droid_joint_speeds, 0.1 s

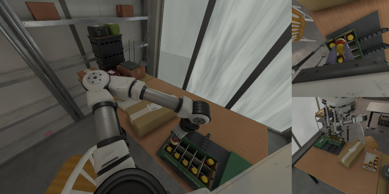R joints -10 108 85 139 80 87 -144, 422 -266 190, 16 4 -99, 26 -97 1, 24. Torso joints 619. Base. Head -21 41. Camera 249 -29 669, 70 -26 -66, -35 -94 0

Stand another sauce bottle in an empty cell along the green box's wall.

[0.08, -0.06, 0.23, 0.04, 0.21, -0.10, -0.09, 0.82, 0.000, 0.000, 0.000, 0.00, 0.00, 0.00]
